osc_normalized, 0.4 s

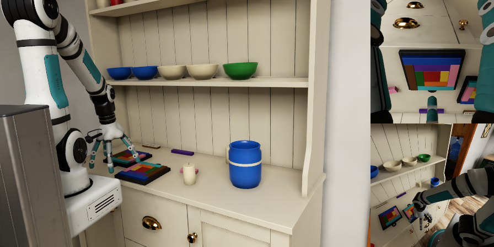R 375 94 116, 10 -1 -100, 87 48 8, 158, tips 0 -90 147, 86 -28 147, 53 73 146, -53 73 146, -86 -28 147. Base. Camera -454 -653 489, 86 46 -23, 45 -89 -6

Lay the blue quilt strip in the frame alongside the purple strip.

done
